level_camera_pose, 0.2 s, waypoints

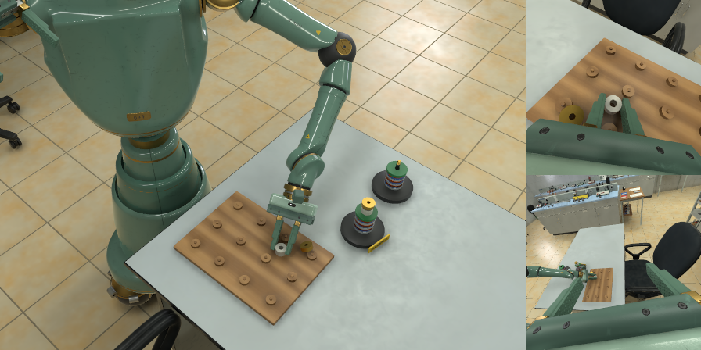R -394 525 738, 74 48 -46, -51 -4 -86, 110. L 45 1076 734, -28 65 -70, -93 0 37, 27. Base. Camera 1106, 0 74 67, 100 0 0
R402631434574548454449496414110 L511769434472565430407500537027 B500500500

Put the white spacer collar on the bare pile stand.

R402631435575548454449496414110 L511765434472565430407500537000
